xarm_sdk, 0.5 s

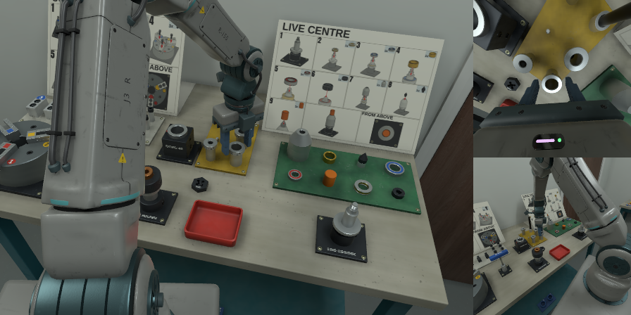R 534 -159 67, -1 0 -100, 53 -85 -1, 54. Base. Camera -115 -136 635, 73 -3 -68, 0 -100 4
arm.set_servo_cartesian([534.1, -158.8, 67.3, -179.6, 0.2, 32.0])
arm.set_gripper_position(414)
base.move(0.0, 0.0, 0.0)

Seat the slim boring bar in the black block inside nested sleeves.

arm.set_servo_cartesian([533.9, -158.7, 67.2, -179.6, 0.2, 32.0])
arm.set_gripper_position(10)
base.move(0.1, 0.0, 0.0)
